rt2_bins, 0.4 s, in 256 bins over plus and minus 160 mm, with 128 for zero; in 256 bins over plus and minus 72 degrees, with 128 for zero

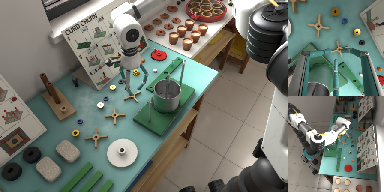R 313 -484 869, -1 0 -100, -44 -90 1, 39, tips 0 -26 200, 22 13 200, -22 13 199. Base. Camera 401 134 1556, -14 -63 -76, -98 22 0

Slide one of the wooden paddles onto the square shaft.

0 130 127 113 128 128 129 198 128 128 128 128 128 128 128 128 128 128 128 128
